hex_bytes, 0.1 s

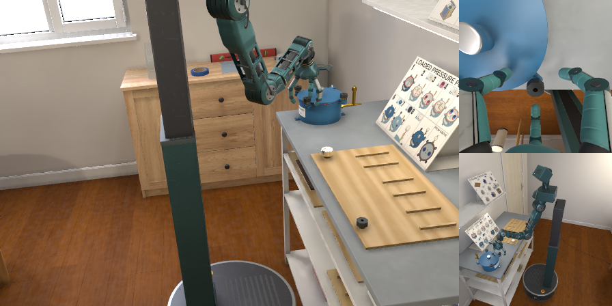R 263 662 1773, 0 100 0, -40 0 -92, 90, tips 0 -53 152, 46 26 152, -46 27 152. Base. Camera 782, -3 45 89, 100 8 0

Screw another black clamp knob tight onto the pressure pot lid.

8037F97FE7FE7FF70071E8008498007B97DC80083B7DA7F9800800800
